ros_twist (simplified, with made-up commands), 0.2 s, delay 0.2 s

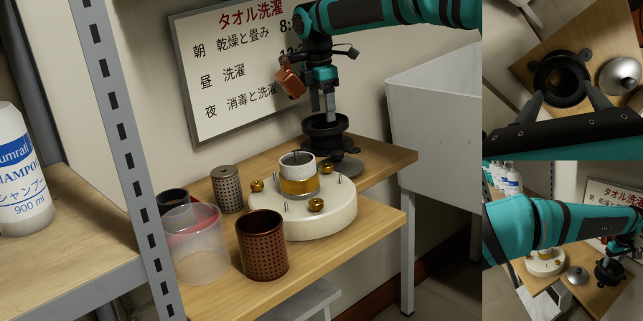R 885 -211 93, 0 0 -100, -91 41 0, 78. Camera 59 667 518, 74 -54 -40, -64 -75 -16

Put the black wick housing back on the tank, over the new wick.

twist: {linear: {x: -0.002, y: 0.003, z: -0.037}, angular: {x: 0.00, y: 0.00, z: 0.00}}
gripper: {position: 0.078}
